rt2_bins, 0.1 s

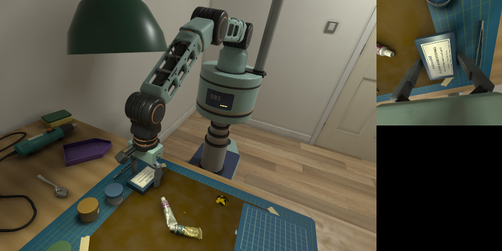R 767 -36 19, 0 0 -100, -10 -99 0, 75. Camera 1149 231 487, -80 -31 -51, -42 90 10

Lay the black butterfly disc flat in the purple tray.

0 128 128 128 128 128 128 15
